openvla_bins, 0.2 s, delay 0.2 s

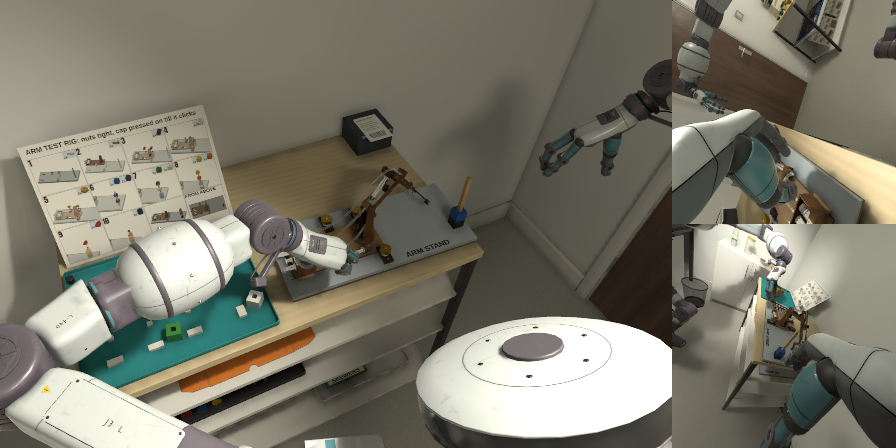R 576 -131 1209, -4 66 75, -100 -2 -4, 119, tips 21 -14 152, 30 130 154, 6 130 155. L -23 89 1136, 0 25 97, -100 -8 2, 42, tips 21 -27 153, 33 -89 155, 9 -89 154. Base. Camera 1015, 4 -67 -75

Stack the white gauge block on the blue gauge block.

128 128 128 128 128 128 255 128 128 128 128 128 128 128 128 128 95 137 123 127 135 135 90 128 128 128 128 128 128 128 128 128 128 128 128
